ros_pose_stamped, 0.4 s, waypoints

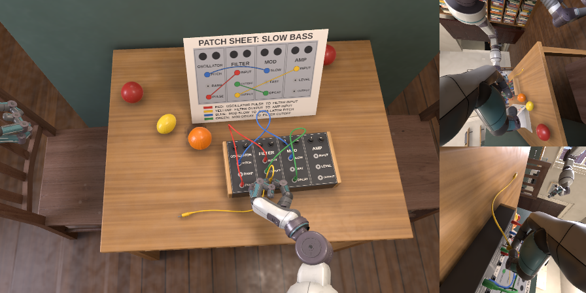R 648 -521 99, 94 5 -34, -7 100 -5, 0, tips 26 44 133, 27 68 135, 8 56 78. L 647 152 250, 58 -50 -64, 65 76 0, 12, tips 24 -35 133, 26 -81 135, 9 -55 93. Base. Camera 332 -433 1154, 34 7 -94, 19 -98 0
right_pose: {position: {x: 0.6482, y: -0.5209, z: 0.0995}, orientation: {x: -0.044, y: 0.817, z: 0.002, w: 0.575}}
right_gripper: {position: 0.0000}
right_thumb: {thumb_x: 0.0262, thumb_y: 0.0443, thumb_z: 0.1333}
right_index: {index_x: 0.0275, index_y: 0.0677, index_z: 0.1355}
right_middle: {middle_x: 0.0085, middle_y: 0.0555, middle_z: 0.0783}
left_pose: {position: {x: 0.6470, y: 0.1520, z: 0.2499}, orientation: {x: 0.313, y: 0.851, z: -0.146, w: 0.396}}
left_gripper: {position: 0.0120}
left_thumb: {thumb_x: 0.0236, thumb_y: -0.0354, thumb_z: 0.1334}
left_index: {index_x: 0.0258, index_y: -0.0811, index_z: 0.1350}
left_middle: {middle_x: 0.0087, middle_y: -0.0546, middle_z: 0.0928}
base: {forward: 0.0000, left: 0.0000, turn_left: 0.000}

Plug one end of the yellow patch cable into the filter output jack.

right_pose: {position: {x: 0.6515, y: -0.5187, z: 0.0986}, orientation: {x: -0.044, y: 0.817, z: 0.002, w: 0.574}}
right_gripper: {position: 0.0002}
right_thumb: {thumb_x: 0.0281, thumb_y: 0.0535, thumb_z: 0.1284}
right_index: {index_x: 0.0294, index_y: 0.0586, index_z: 0.1296}
right_middle: {middle_x: 0.0084, middle_y: 0.0555, middle_z: 0.0784}
left_pose: {position: {x: 0.6471, y: 0.1519, z: 0.2499}, orientation: {x: 0.313, y: 0.851, z: -0.146, w: 0.396}}
left_thumb: {thumb_x: 0.0237, thumb_y: -0.0355, thumb_z: 0.1335}
left_index: {index_x: 0.0258, index_y: -0.0809, index_z: 0.1350}
left_middle: {middle_x: 0.0087, middle_y: -0.0546, middle_z: 0.0929}
